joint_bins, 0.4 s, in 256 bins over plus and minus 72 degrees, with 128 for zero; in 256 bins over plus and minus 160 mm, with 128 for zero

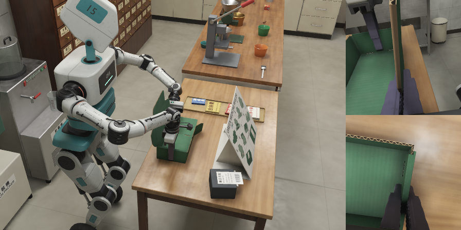R joints 84 26 -95 85 85 -81 -121, 502 -116 830, 0 0 -100, 0 -100 0, 9. L joints 40 54 -61 96 129 -51 -84, 427 78 857, 0 -92 -40, -100 0 -1, 3. Torso joints 343. Base. Camera 796 -1432 2033, -18 80 -58, 97 23 2

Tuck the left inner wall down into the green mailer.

125 127 127 125 126 130 127 1 128 128 128 128 128 128 128 0 128 128 128 128
